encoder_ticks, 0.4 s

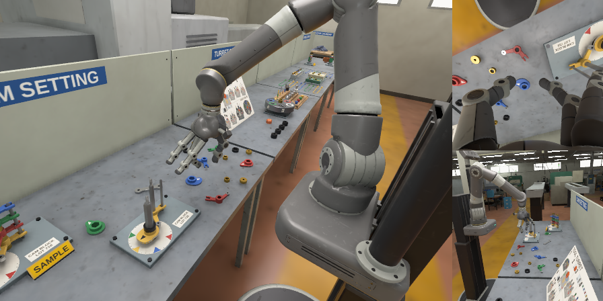R joints 53 22 64 125 -41 55 -59, 478 32 1023, 1 2 -100, 32 95 2, 47, tips 0 -36 176, 30 122 159, 0 34 178, -30 124 157. Torso joints 796. Base. Camera 37 608 1482, 47 -73 -50, -81 -58 9
2650,2302,2778,3466,1585,2679,1381,47,0,-36,176,30,122,159,0,34,178,-30,124,157,796,0,0,2048

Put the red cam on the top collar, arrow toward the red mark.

2783,2371,2749,3462,1506,2664,1127,47,0,-35,176,30,126,156,0,34,178,-30,124,157,796,0,0,2048
